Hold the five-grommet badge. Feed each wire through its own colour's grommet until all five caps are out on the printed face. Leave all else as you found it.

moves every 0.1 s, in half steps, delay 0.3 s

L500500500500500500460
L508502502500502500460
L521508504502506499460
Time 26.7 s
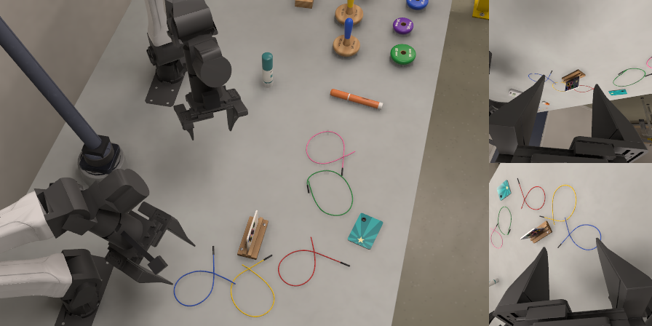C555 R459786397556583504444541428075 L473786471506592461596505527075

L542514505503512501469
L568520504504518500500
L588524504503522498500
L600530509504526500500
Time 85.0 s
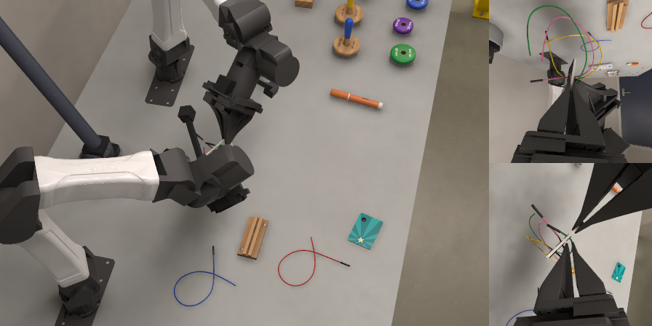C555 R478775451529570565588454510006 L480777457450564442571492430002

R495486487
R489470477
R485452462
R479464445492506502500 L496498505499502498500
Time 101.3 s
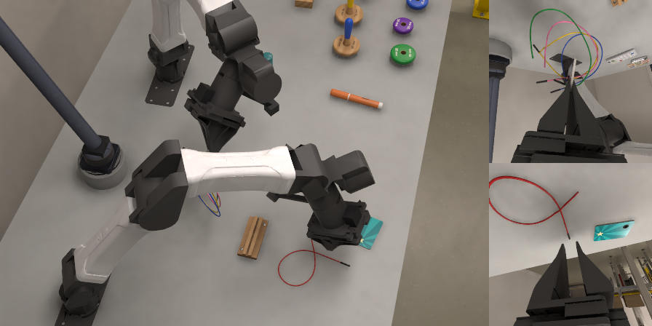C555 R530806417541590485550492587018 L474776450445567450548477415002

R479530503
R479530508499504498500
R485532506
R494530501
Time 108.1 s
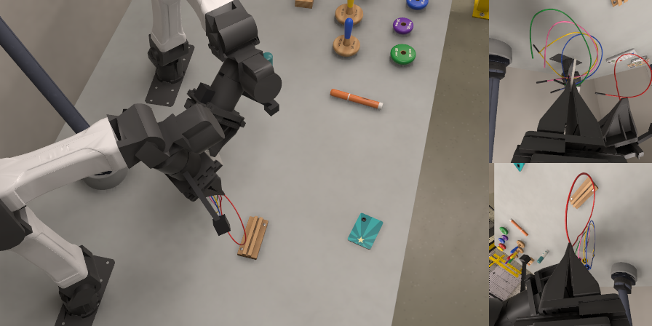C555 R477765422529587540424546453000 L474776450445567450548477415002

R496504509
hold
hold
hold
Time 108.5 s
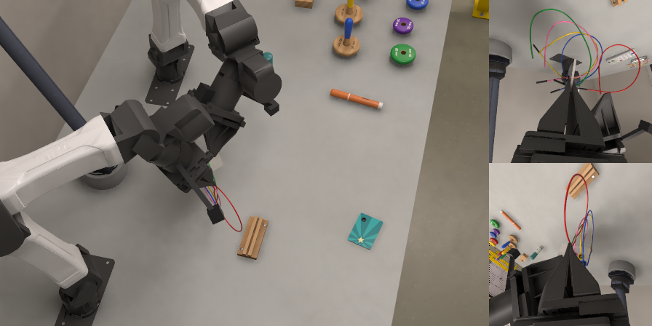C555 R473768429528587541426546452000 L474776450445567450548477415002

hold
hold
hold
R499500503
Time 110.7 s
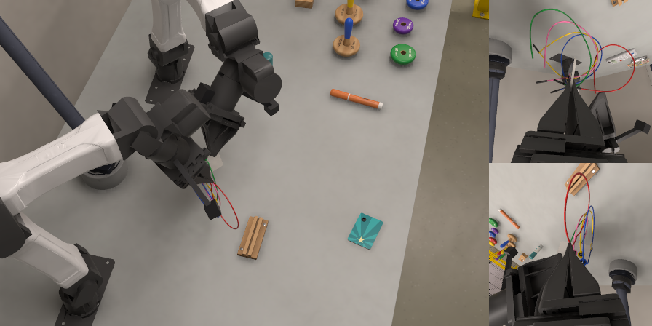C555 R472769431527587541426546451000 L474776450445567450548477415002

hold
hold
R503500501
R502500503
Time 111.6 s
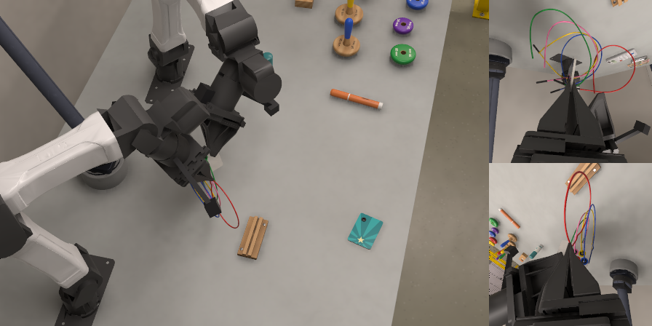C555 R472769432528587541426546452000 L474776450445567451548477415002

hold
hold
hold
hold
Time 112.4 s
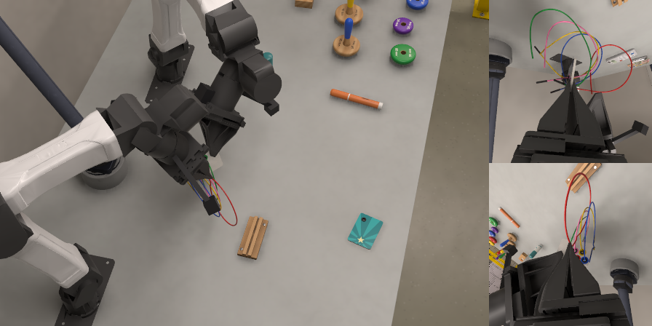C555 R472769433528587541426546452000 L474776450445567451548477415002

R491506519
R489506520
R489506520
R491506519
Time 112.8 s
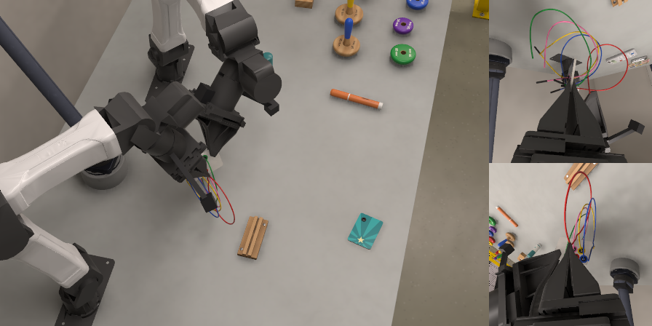C555 R470770436527587540426546451000 L474776450445567451548477415002

R494506517
R497504511
hold
hold
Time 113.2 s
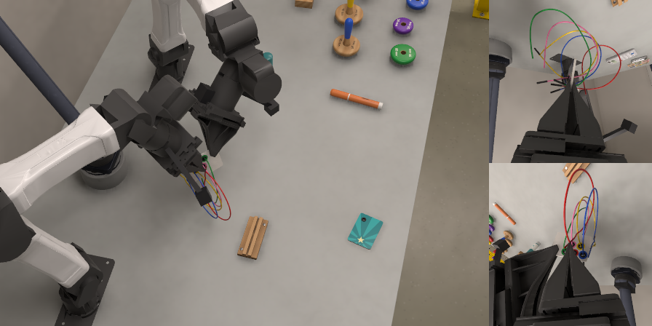C555 R468771439528587541426546452000 L474776450445567451548477415002

hold
hold
hold
R503500501499502498515
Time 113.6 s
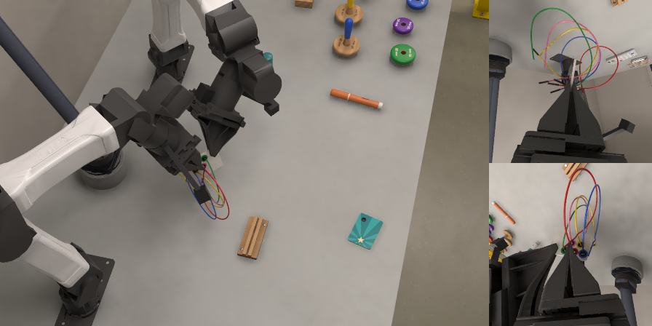C555 R467772440528587541426546452000 L474776450445567451548477415002

hold
hold
R501500502502500499500
hold
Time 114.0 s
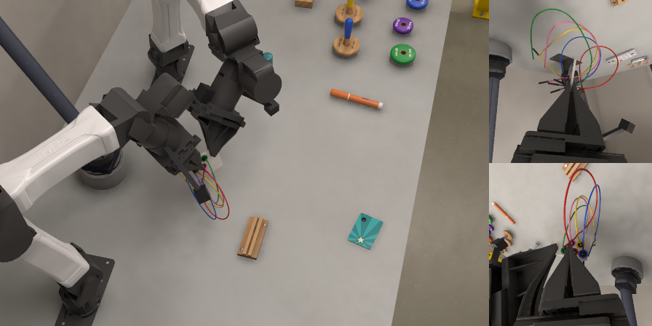C555 R467772440528587540426546451000 L474776450445567451548477415002

hold
R501494502
R496486500
R485470497500500500500
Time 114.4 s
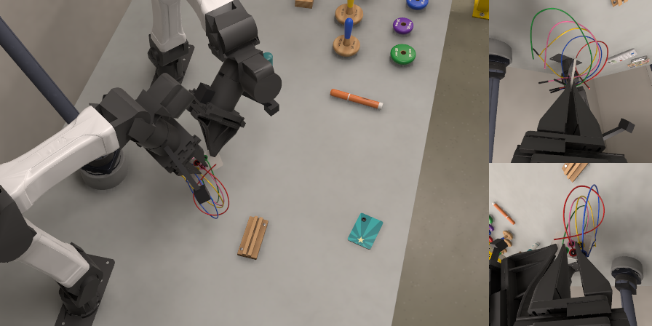C555 R467772440528587540426546451015 L474776450445567451548477415002

R467454491
R458456476499508503500 L500502500503498501500
R457480451499524503500 L498506501504494502500
R466516430497538502500 L498510501506486506500
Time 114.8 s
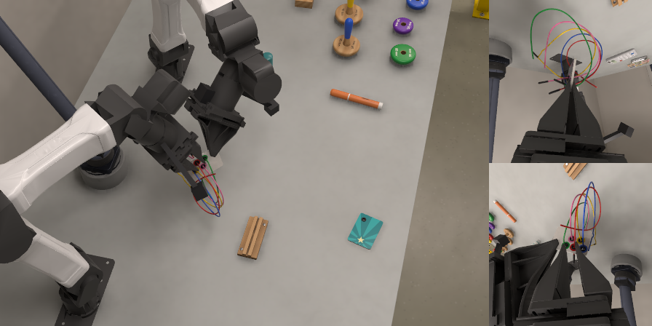C555 R466768440528587541426547451015 L474776450445567451548477415002

R477548421496546500500 L496514500511476510500
R487566422497546499500 L495516499513468514500
R493566432499544498500 L491520501515464517500
R495556445499536498500 L489522502516460519500
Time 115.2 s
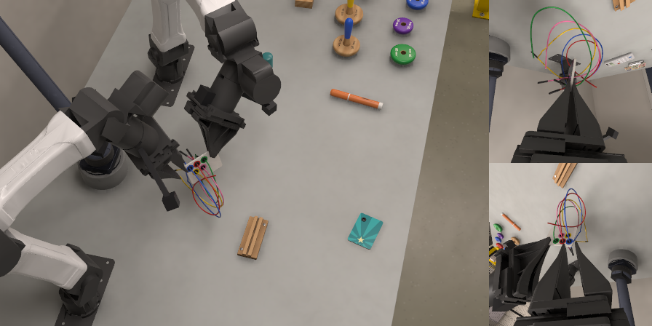C555 R459766431533588535419545464015 L474777450446567449553481418002

R497542460499528498500 L490524503515458521500
R499526475501518497500 L490524503516458523500
R502512487 L490528503518462527500
R501504495 L490534503519468533500
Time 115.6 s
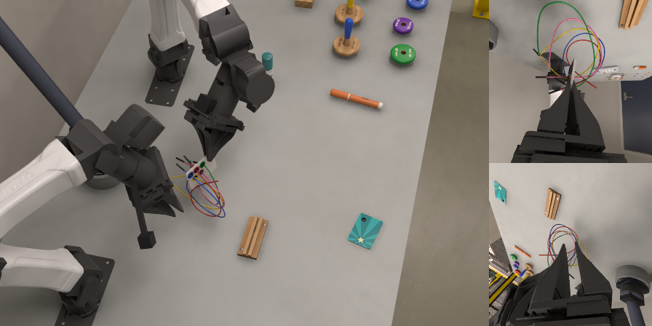C555 R457778419541588524412545485015 L472781451451567444573496432002

L488540503520476537500
L488544503521486543500
L488548503522492545500
L490550503522494545500
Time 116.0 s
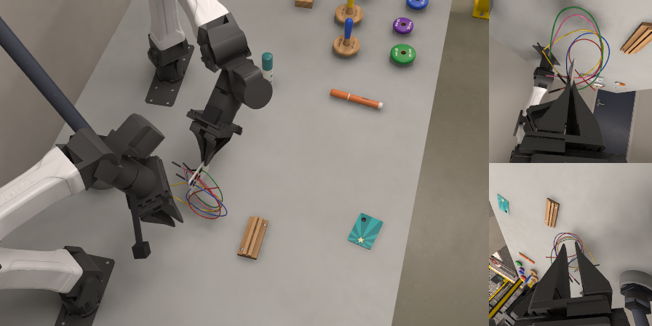C555 R456781416542588522411545489015 L470786451453565440585515449002

L493554504521496548500
L494556506520496546500
L492556507519496544500
L491550505517498537500
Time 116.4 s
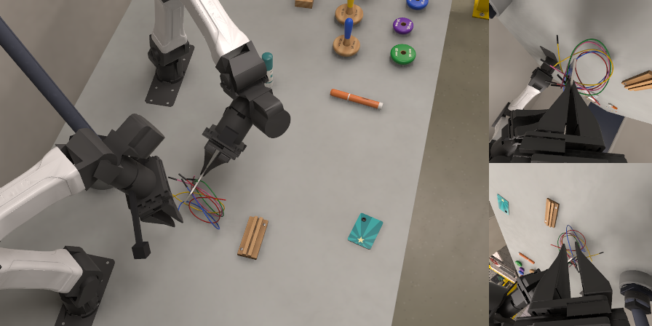C555 R456781416542588522411545489015 L468796452438558447579548461002

L492540502511498526500
L494532501507498517500
L496528500
L497524499502500503500
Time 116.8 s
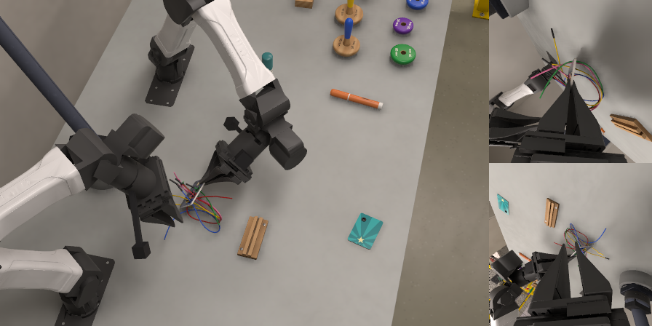C555 R456781416542588522411545489015 L466806454425546452563572470002

hold
hold
hold
hold
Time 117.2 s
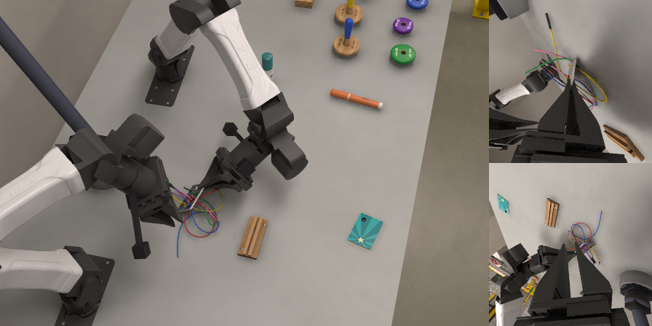C555 R456781416542588522411545489015 L465810454423542453558576472002

hold
hold
hold
hold
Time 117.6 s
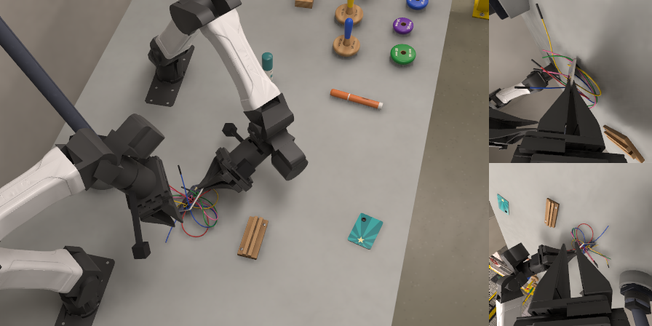C555 R456781416542588522411545489015 L465810454422541452558577472002

hold
hold
hold
hold
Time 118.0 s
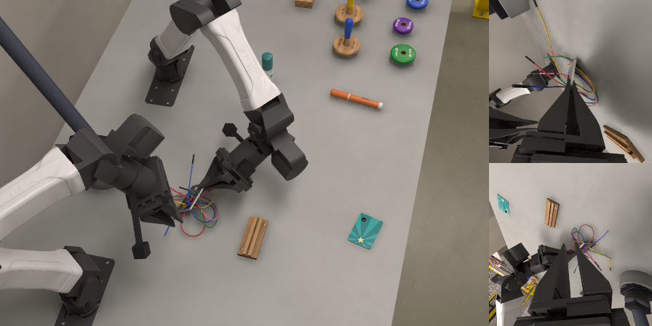C555 R456781416542588522411545489015 L465810454422541452558577472002

hold
hold
hold
hold
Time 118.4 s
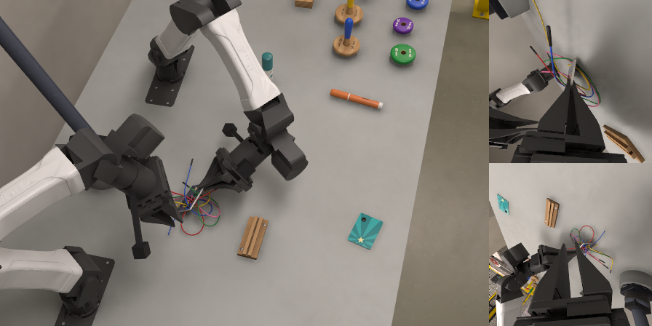C555 R456781416542588522411545489015 L465810454422541452558577472002

hold
hold
hold
hold
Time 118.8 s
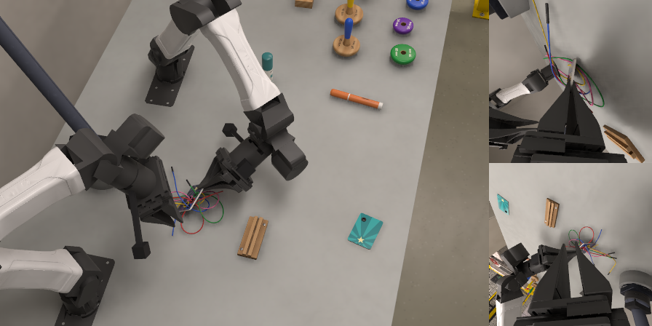C555 R456781416542588522411545489015 L465810454422541452558577472002

hold
hold
hold
hold
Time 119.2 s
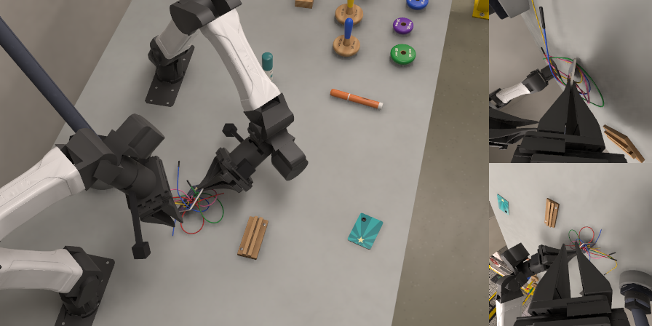C555 R456781416542588522411545489015 L465810454422541452558577472002

hold
hold
hold
hold
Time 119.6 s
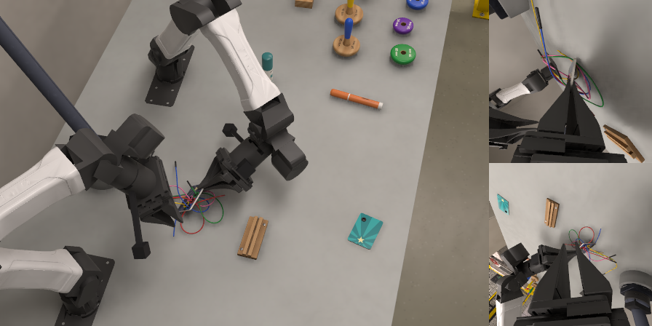C555 R456781416542588522411545489015 L465810454422541452558577472002

hold
hold
hold
hold
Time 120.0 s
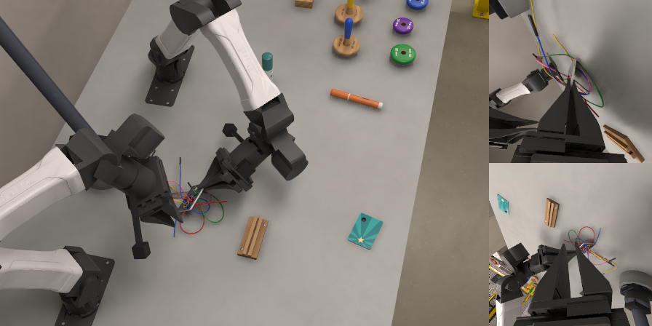C555 R456781416542588522411545489015 L465810454422541452558577472002

hold
hold
hold
hold
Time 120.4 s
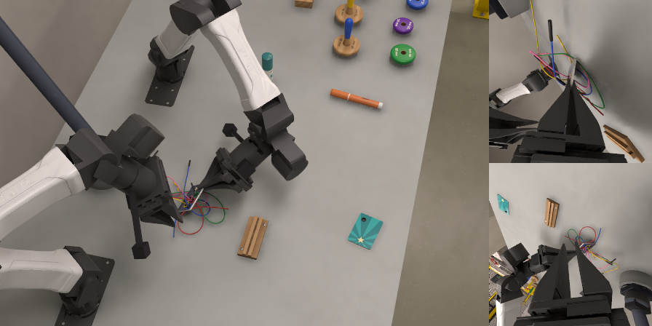C555 R456781416542588522411545489015 L465810454422541452558577472002

hold
hold
hold
hold
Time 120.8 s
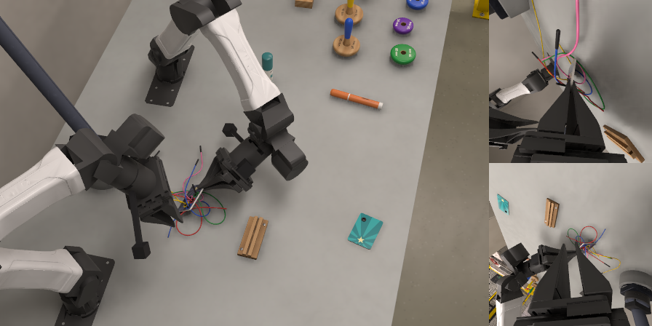C555 R456781416542588522411545489015 L465810454422541452558577472002

hold
hold
hold
hold
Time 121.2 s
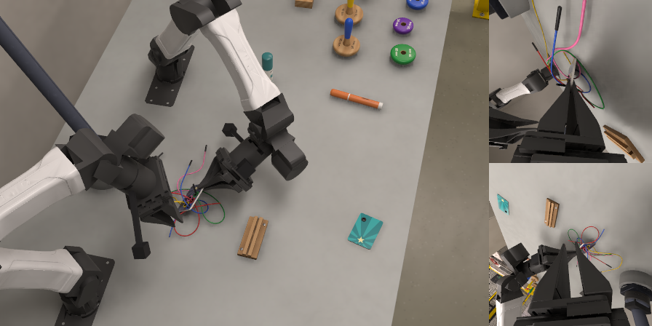C555 R456781416542588522411545489015 L465810454422541452558577472002

L504510502501502497500
hold
L503508501
hold
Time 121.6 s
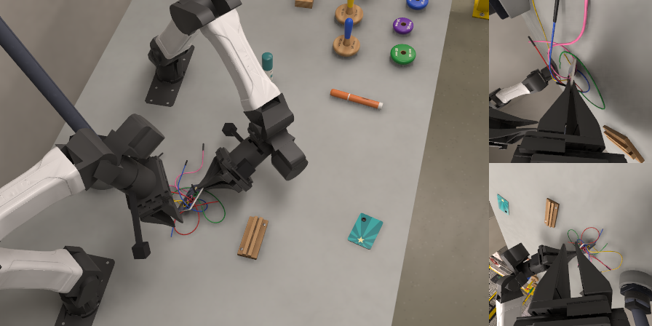C555 R456781416542588522411545489015 L465810454422541452558577473002

hold
hold
hold
hold
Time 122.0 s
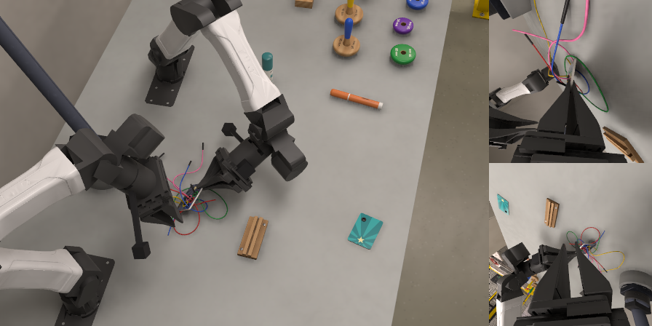C555 R456781416542588522411545489015 L465810454422541453557578473002

hold
hold
hold
hold
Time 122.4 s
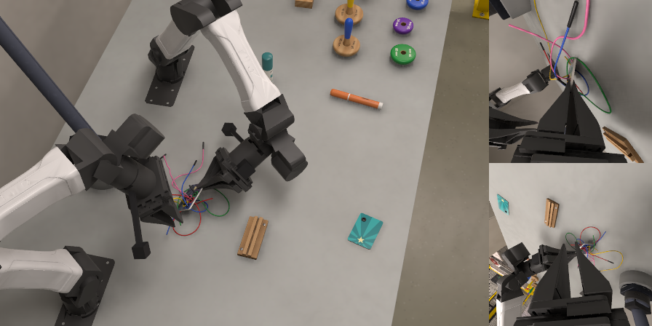C555 R456781416542588522411545489015 L465810454422541453557578473002

hold
hold
hold
hold
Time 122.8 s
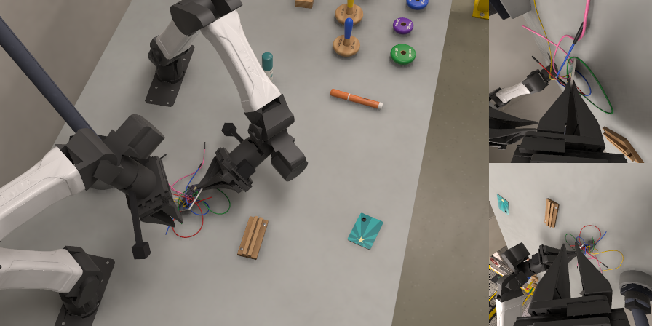C555 R456781416542588522411545489015 L465810454422541453557578473002

hold
hold
hold
L504504500
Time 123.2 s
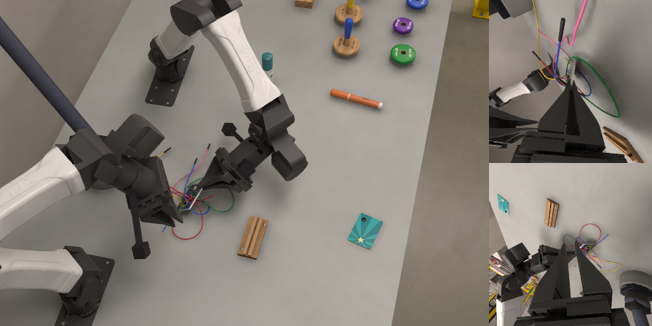C555 R456781416542588522411545489015 L465810454422541453557578473002

L504500500
L506500499
hold
hold
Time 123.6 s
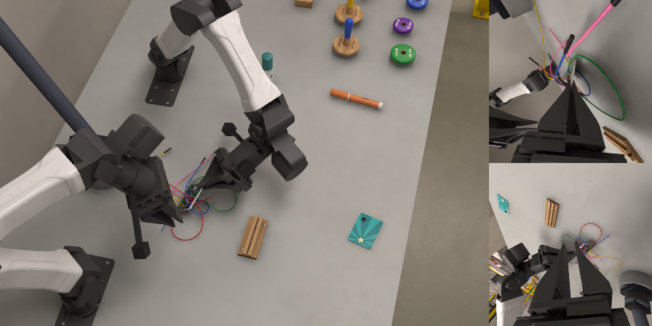C555 R456781416542588522411545489015 L465810454422541453557578473002

hold
hold
hold
hold
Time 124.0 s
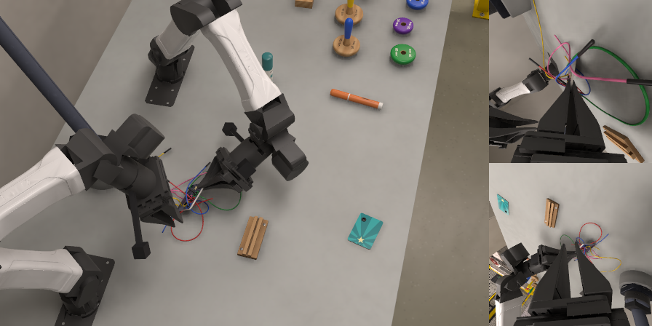C555 R456781416542588522411545489015 L465809454422541453557577473002

hold
hold
hold
hold
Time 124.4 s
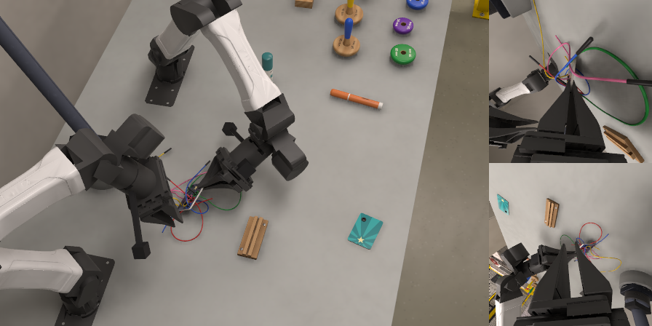C555 R456781416542588522411545489015 L465809454422541453557577473002

hold
hold
hold
hold
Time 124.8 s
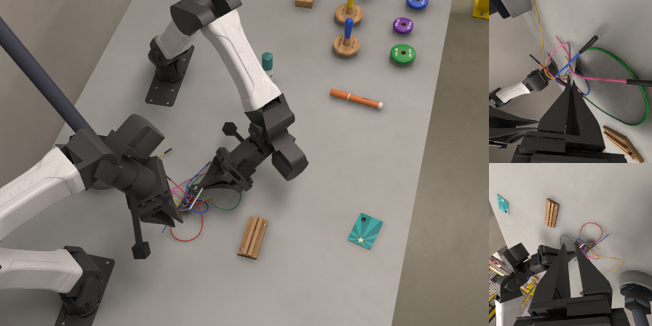C555 R456781416542588522411545489015 L465809454422541453557578473002

hold
hold
hold
hold
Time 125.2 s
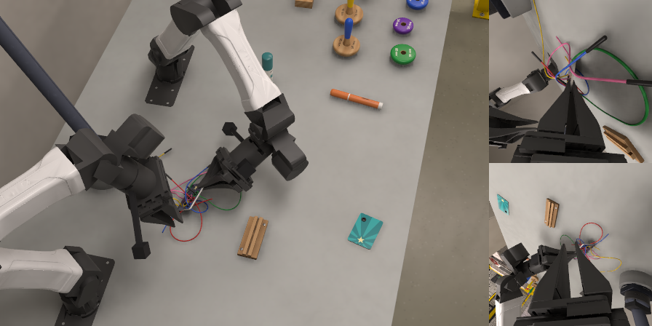C555 R456781416542588522411545489015 L465809454422541453557578473002

hold
hold
hold
hold
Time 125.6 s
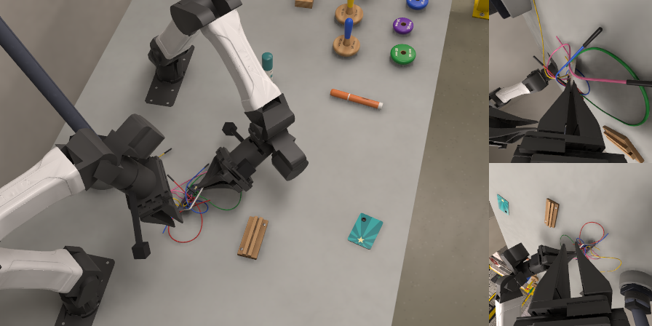C555 R456781416542588522411545489015 L465809454422541453557578473002

hold
hold
hold
hold
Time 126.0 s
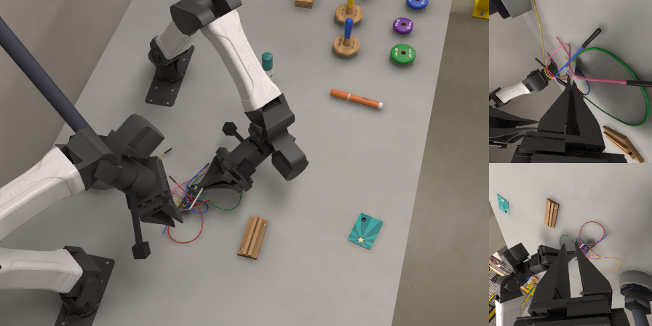C555 R456781416542588522411545489015 L465809454422541453557577473002

hold
hold
hold
hold
